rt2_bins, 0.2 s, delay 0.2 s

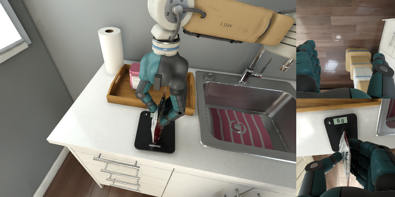R 389 -476 176, -4 8 -100, -100 9 4, 16, tips 0 -23 179, 43 19 182, 14 20 182, -14 20 182, -43 19 182. L 653 241 119, 0 0 -100, 0 -100 0, 156, tips 0 97 180, 43 -93 183, 14 -93 183, -14 -93 183, -43 -93 183. Camera 382 -181 510, 11 -69 -71, -98 -18 3

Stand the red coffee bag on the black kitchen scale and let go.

0 128 128 128 128 128 128 252 128 128 128 128 128 128 128 128 128 128 128 128 128 128 128 128 128 128 128 128 128 0 128 128 128 128 128 128 128 128 128 128 128 128 128 128 128
